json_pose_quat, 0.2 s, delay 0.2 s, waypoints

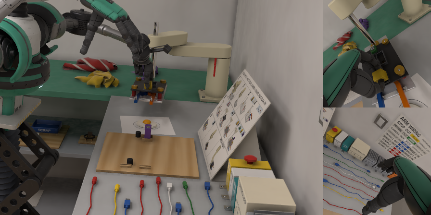R 393 -472 456, 0 0 -100, 100 0 0, 96, tips 15 -12 123, 21 106 124, 4 106 125, -13 107 122, -28 104 102. L 417 427 144, 10 11 -99, 2 -99 -11, 25, tips 14 -25 124, 24 -65 125, 6 -66 125, -10 -43 56, -22 -42 51. Base. Camera 566 -1638 713, -4 95 -31, 99 7 8
{"right": {"position": [0.393, -0.472, 0.456], "rotation": [0.001, 0.707, 0.707, 0.002], "gripper": 0.096, "thumb": [0.015, -0.012, 0.123], "index": [0.021, 0.106, 0.124], "middle": [0.004, 0.106, 0.125], "ring": [-0.013, 0.107, 0.122], "little": [-0.028, 0.104, 0.102]}, "left": {"position": [0.417, 0.427, 0.144], "rotation": [0.056, -0.997, -0.006, -0.049], "gripper": 0.025, "thumb": [0.014, -0.025, 0.124], "index": [0.024, -0.065, 0.125], "middle": [0.006, -0.066, 0.125], "ring": [-0.010, -0.043, 0.056], "little": [-0.022, -0.042, 0.051]}, "base": [0.000, 0.000, 0.000]}

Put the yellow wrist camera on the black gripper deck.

{"right": {"rotation": [0.000, 0.707, 0.707, 0.000]}, "left": {"position": [0.416, 0.426, 0.144], "rotation": [0.054, -0.997, -0.006, -0.047], "gripper": 0.011, "thumb": [0.016, -0.046, 0.118], "index": [0.022, -0.053, 0.122], "middle": [0.005, -0.056, 0.121], "ring": [-0.010, -0.043, 0.055], "little": [-0.021, -0.041, 0.051]}}
